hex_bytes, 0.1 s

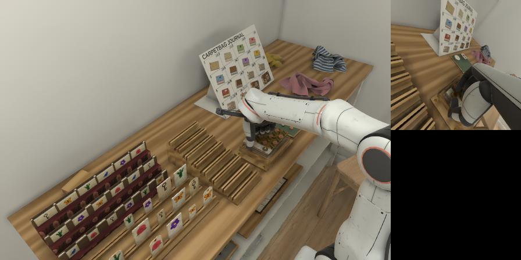R 186 768 832, 1 100 -2, 33 1 94, 8, tips 24 45 155, 25 88 156, 9 61 106, -14 57 94, -30 55 84. Base. Camera 1634, -2 65 76, 100 3 0

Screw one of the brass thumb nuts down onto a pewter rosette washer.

7FD80B8017FC7FC6ECF13800800800800800800800800800800800800800800800800800800
